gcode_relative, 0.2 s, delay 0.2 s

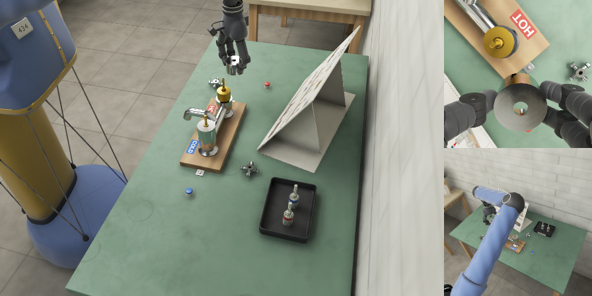R 784 69 182, 1 1 -100, -64 77 0, 43, tips 0 -33 175, 15 33 178, -15 33 178. Base. Camera 977 -978 894, -16 68 -72, 98 20 -3

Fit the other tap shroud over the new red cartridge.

G91 G1 X-9.0 Y-23.9 Z9.5 A0.0 B0.0 C0.0 S28.5
